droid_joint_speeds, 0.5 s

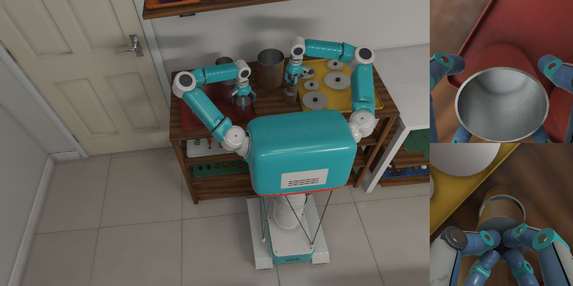R joints 110 41 -65 97 109 -101 -7, 429 -67 139, 1 0 -100, 1 100 0, 8, tips 0 -10 120, 10 0 121, 0 11 121, -11 0 121. L joints 124 69 -97 122 117 -77 -23, 386 195 81, -1 0 -100, 8 100 0, 89, tips 0 51 123, 50 0 123, 0 -51 123, -51 0 123. Torso joints 251. Base. Camera -740 289 1267, 60 5 -80, -6 -99 -11

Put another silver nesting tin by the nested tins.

[-0.11, 0.01, -0.03, 0.11, -0.12, 0.12, 0.04, 1.00, 0.000, 0.000, 0.000, 0.000, 0.000, 0.000, 0.000, 0.000, 0.000, 0.000, 0.000, 0.000, -0.01, -0.01, 0.00, 0.00, -0.01, 0.00, 0.00, 0.43, 0.000, -0.026, 0.000, -0.025, 0.000, 0.000, 0.000, 0.025, 0.001, 0.022, 0.000, 0.000, 0.000, 0.000, 0.000, 0.000]
